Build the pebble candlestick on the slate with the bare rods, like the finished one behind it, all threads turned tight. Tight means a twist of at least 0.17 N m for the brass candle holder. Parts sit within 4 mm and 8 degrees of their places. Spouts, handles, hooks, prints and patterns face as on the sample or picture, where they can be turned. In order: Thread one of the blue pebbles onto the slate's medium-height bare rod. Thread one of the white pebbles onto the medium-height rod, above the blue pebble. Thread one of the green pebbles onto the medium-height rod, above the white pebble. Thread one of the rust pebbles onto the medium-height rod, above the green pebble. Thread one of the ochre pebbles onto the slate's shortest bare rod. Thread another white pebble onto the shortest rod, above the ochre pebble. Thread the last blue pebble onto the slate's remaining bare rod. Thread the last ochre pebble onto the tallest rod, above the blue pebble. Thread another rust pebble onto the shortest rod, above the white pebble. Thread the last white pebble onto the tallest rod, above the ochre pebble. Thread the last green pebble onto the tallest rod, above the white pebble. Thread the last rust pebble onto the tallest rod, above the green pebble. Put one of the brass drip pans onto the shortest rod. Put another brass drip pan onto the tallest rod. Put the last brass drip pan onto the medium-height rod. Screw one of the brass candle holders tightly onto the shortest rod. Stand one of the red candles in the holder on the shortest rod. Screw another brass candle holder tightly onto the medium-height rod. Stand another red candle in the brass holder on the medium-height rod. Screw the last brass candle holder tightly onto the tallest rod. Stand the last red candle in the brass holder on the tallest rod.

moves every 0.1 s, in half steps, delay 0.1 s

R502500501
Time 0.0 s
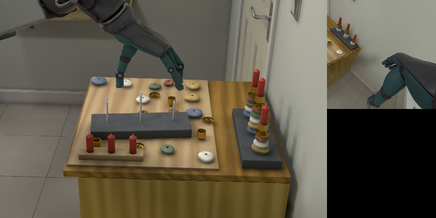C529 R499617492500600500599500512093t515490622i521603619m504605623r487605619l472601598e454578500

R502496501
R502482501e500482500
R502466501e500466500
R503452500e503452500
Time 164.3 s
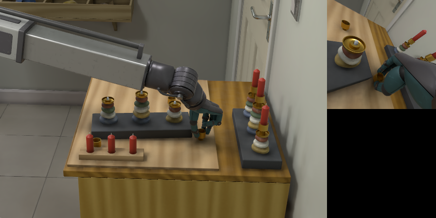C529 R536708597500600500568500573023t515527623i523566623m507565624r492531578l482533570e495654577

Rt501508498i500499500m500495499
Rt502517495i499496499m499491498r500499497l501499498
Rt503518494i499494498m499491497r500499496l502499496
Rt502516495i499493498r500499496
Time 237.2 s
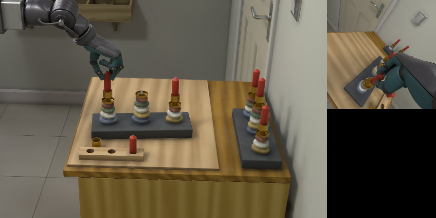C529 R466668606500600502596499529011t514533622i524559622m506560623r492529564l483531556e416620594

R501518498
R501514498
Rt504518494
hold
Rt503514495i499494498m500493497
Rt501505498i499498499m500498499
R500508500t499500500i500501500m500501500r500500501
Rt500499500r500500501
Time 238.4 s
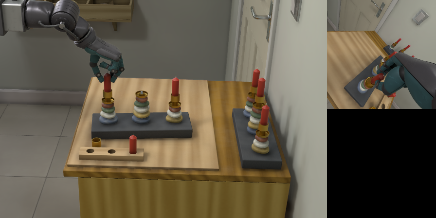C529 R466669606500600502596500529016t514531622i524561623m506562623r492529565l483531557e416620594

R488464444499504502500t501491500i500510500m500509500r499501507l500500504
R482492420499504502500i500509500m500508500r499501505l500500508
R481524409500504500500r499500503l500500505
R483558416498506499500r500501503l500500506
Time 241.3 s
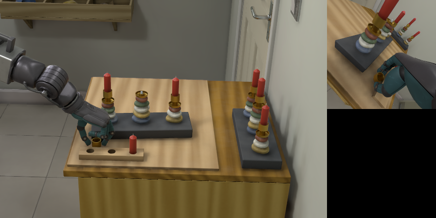C529 R460708580500600500598500521026t515526622i524566623m506568623r492531579l482532570e410651576

Rt500504500i499494499m500495500
Rt500499500i499501500m500495500
Rm500495500
Rt501509498i499497500m500497499r500500498l500500499
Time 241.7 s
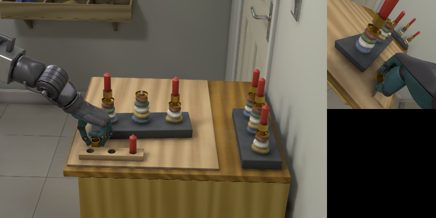C529 R460708580500600500598500521023t515526622i524564623m506563623r492531579l482532570e410651576

Rt502517495i499493498m500496497r500499496l501499497
Rt501512497i500495499m500498498r500499496l502499496
Rt501512497i499494499m500495498r500499496l502500496
Rt501513496i499492498m500493497r500499496l502500496
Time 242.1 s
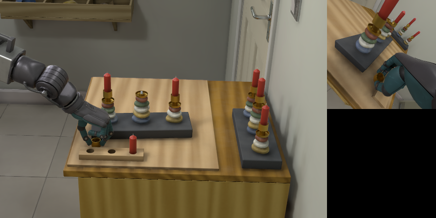C529 R460708580500600500598500521020t515528622i524564623m506564623r492530576l482531567e410651576

Rt501514496i499491498m500492497r500499496l501499496
Rr500499496l501499496
R503494500r500499496l501499496
R503482500500496500500r500499496
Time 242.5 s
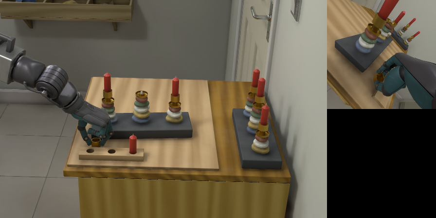C529 R460708580500600500598500521019t515529622i524563623m506563623r492529571l484530561e410651576

R505464504500490500500r500499496l500500498
R512446511500484500500r500499496
R527438521500476500500t502516495i498492498r500500496l500501499
R542438534500468500500t502518494i498491498m499492497l500501499
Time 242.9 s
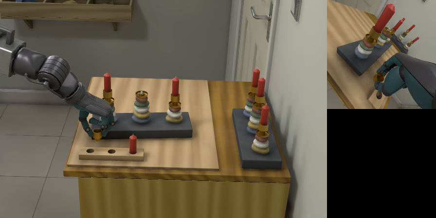C529 R462699582500600500596500530019t515529622i524563623m506563623r492528567l483530558e411645575

R551444542502464501500t503520493i498489497m499490496l500501499
R552448543502462501500r500501497
R551452542500462500500
R550454543500464500500
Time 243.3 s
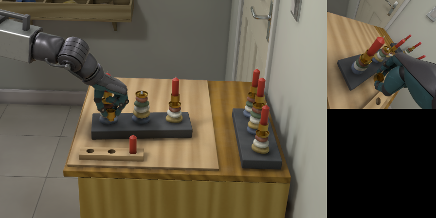C529 R471687590499600500585501553019t515529622i524563623m506563622r492529564l483531556e424636577

R551454545503464500500
R554454545503464500500
R555454546502464501500
R557456547500468500500
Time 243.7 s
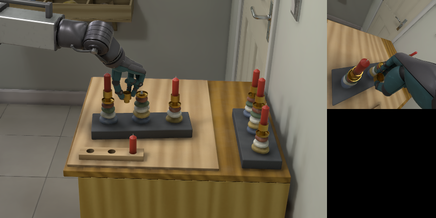C529 R482678600499600500568501574019t515529622i524563623m506563622r492529564l483531556e439628580

R550468543500476500500
R535490530502484501500
R519502514503492500500
R509504505
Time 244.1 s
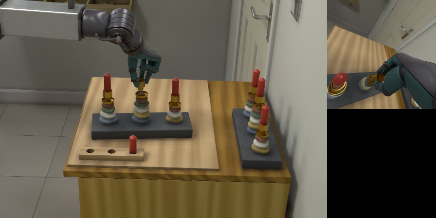C529 R491673608499600499555501584019t515529622i524563623m506563622r492529564l483531556e453622585

hold
R500500500500500500500
hold
R500500500502500501500
R501504498503500505500
R501506498503500508500
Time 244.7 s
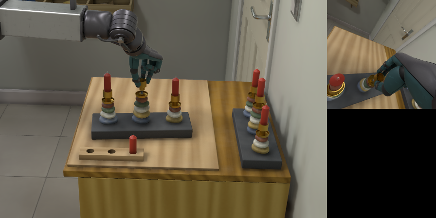C529 R491673608499600500554500584019t515529622i524563623m506563622r492529564l483531556e455623585

R503508500502500504500
R500508500t502517494i498490498m500492497
R500508500t502514496i498492498m500494498
R501506498500522500500
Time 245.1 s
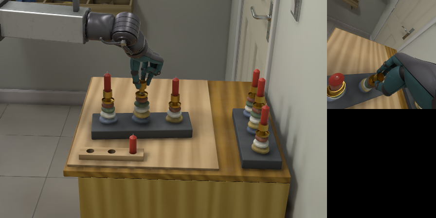C529 R491675608496600502554501584019t515529622i524563623m506563623r492529564l483531556e456624584

R501504498500564500500
R498502499499594502500t502516495i499491498
R498500499500606500500t501517494m500493497
R501500498498608499500t503518493i498490497m500491496
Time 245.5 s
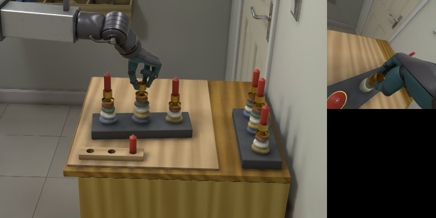C529 R491675608496600503576501565019t515528622i524563623m506563623r492529564l483531556e448625589

R501500498498608499500t504521493i498489497m500490496
R500500500497606500500t504520493
R500500500497606500500
R501498498496586499500i498488497
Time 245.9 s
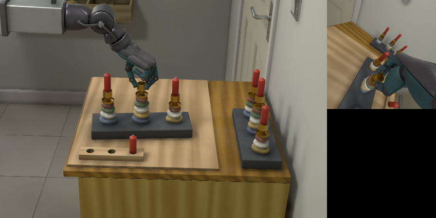C529 R491676608499600506599502485019t514529622i524563623m506563623r492529564l483531556e439625604

R503498500497544497500
R503500500498514499500
hold
hold
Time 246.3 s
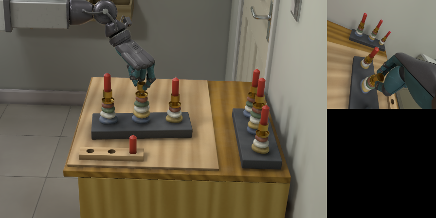C529 R491675608502600505586501449019t514529622i524562623m506563623r492529564l483531556e439625614

R503500500499504502500t502511497i499494499m500495498
R503500500499508502500t501500500i500501500m500499500r500500501
R502500501499502502500t500499500m500501500r500500501
R500500500499488502500i500501500r500500499
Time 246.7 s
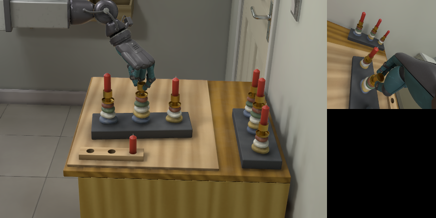C529 R491675608502600504584501446020t514528622i524563623m506563623r493529564l483531556e440625615

R500500500496454502500t501500500i500501500m500501500r500500499
R500500500493422502500t500499500i500501500
R500500500494404500500t500495500i500505500m500505500r500500501
R501500498500400500500t501493499i500512499m500510499r499500505l499501504
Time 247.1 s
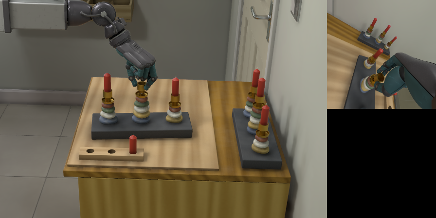C529 R491675609500600501596500473023t514527622i524565623m506565623r493529564l483531557e438625609

R501500498502402501500t501495500m500509499r499501509l499500506
R501500496503402500500t501499500i499504499m500504500l500500510
R503500497503400500500r499502507l500501507
R503500497503400500500m500499500r500501503l500501504
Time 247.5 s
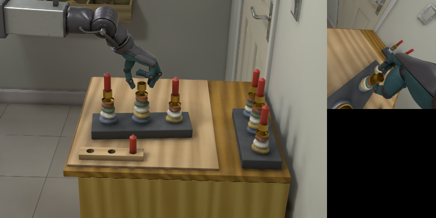C529 R491675609499600499591501542039t515521622i524575622m506575623r492530572l482531563e442625594

R501500498503400500500r500501503l500501502
R501500498502402501500l500501502
R501502498502402501500l500500504
R501500498502408504500l500500503
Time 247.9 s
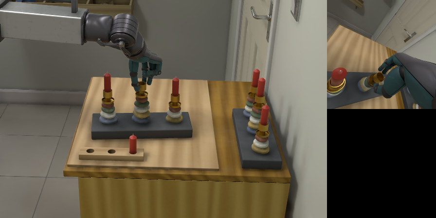C529 R491675608501600499549500587037t515522622i523574623m506574623r492531577l482532567e457625584

R501500498502440504500
hold
hold
hold
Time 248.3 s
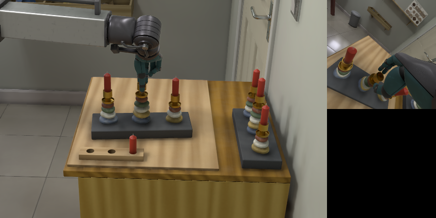C529 R491675608500600500498500600037t515522622i523574623m506574623r492531578l482532570e470625582

R501500508
R497500519
R483500522
R469500523
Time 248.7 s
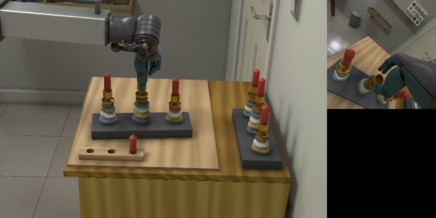C529 R491675611500600500498500600040t514519622i523574623m506574623r492531578l482532570e470625584

R474502536
R492502549t501506499
R517500547t500507499
R536500532t497507499
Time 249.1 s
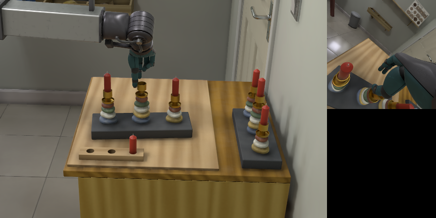C529 R487676618500600500499500600039t518520622i523574623m506574623r492531578l482532570e466625590

R546502505
R543502482t498500500
R527500460t500498500
R507500450
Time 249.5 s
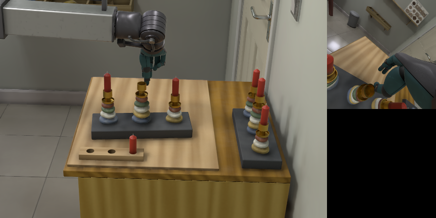C529 R494676619499600500499500600034t515525621i523574623m506574623r492531578l482532570e473626592

R483500453t500497500
R465500467t501496501
R458500493t503497501
R459500517t504499501
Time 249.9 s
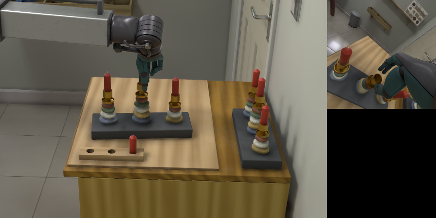C529 R491676610500600500498500600039t513520622i523574623m506574623r492531578l482532570e471626585

R473500540t503501500
R493500550t503504499
R517500547t501506499
R535500533t498505499
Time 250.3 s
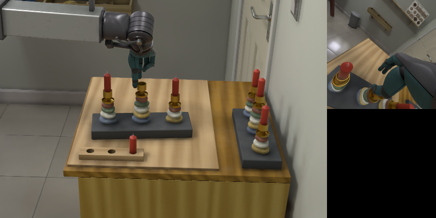C529 R487676618500600500498500600040t518519622i523574623m506574623r492531578l482532570e466626590

R543500506t497503500
R544502480t496501500
R528502458t498499500
R508500448
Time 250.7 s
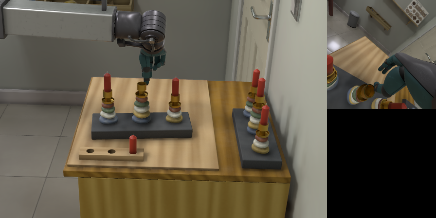C529 R494676620499600500499500600034t516525621i523574623m506574623r492531578l482532570e473626592

R483500453t500497500
R465500467t501497501
R456500493t503497501
R459500517
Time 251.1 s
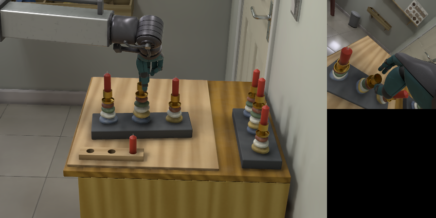C529 R491676610500600500498500600039t513520622i523574623m506574623r492531578l482532570e472626585

R474500539t503501500
R493500550t502504499
R517500547t501506499
R535500533t498506499
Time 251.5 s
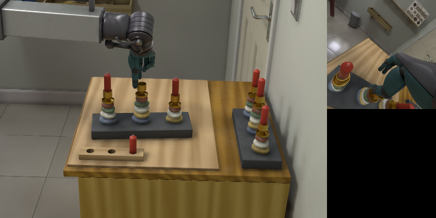C529 R487676618500600500498500600040t517519622i523574623m506574623r492531578l482532570e466626590

R544500507
R543502482t496501500
R528502458t498499500
R508500448t499497501
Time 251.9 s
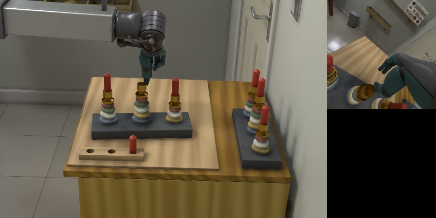C529 R494676620499600500499500600034t516525621i523574623m506574623r492531578l482532570e473626592

R484500451
R465500467t501496501
R457500492
R459500517t504499500
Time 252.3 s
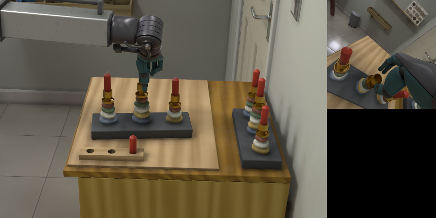C529 R493676611500600500498500600038t512521622i523574623m506574623r492531578l482532570e471626585

R473500540
R493500550t503504499
R517500547t501506499
R536500532t499506499
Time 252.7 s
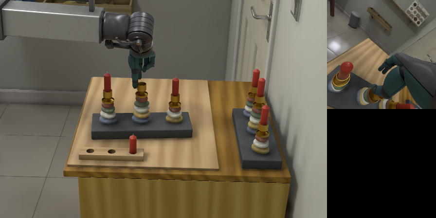C529 R487676618500600500498500600040t518519622i523574623m506574623r492531578l482532570e466626590

R543500506t497503500
R543502482t496501500
R527502460t497498500
R508502448
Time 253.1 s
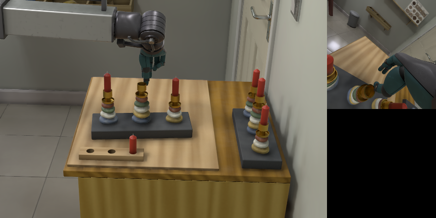C529 R495676619500600500499500600034t515525621i523574623m506574623r492531578l482532570e473626592

R484500454t500496500
R470500468t501496501
R474500478t503497501
R489502479t504499501
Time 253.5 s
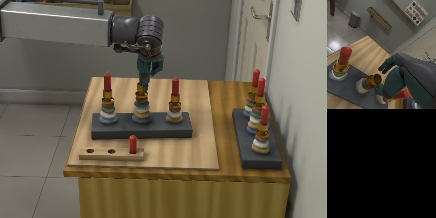C529 R493676611500600500498500600038t512521621i523574623m506574623r492531578l482532570e472626585

Rt502501500
hold
hold
R501500498t500501500
R500500500
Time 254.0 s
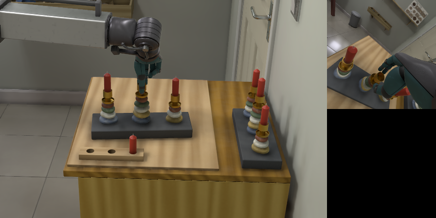C529 R491677608500600500499500600038t515521622i523574623m506574623r492531578l482532570e470626583

R501498508
R498496517
R484496521
R470498522
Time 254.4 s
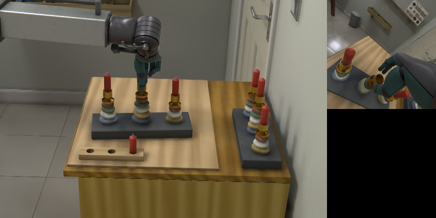C529 R491676610500600500498500600038t515521622i523574623m506574623r492531578l482532570e470626584

R474500536
R492500549t501507499
R517500547
R535500533t497508498
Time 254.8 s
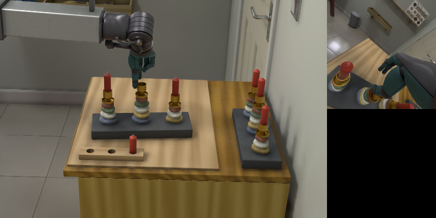C529 R487676618500600500499500600040t518519622i523574623m506574623r492531578l482532570e466626590

R544502507t496504499
R543502482t497501500
R527500460t499498500
R507500450t500497500
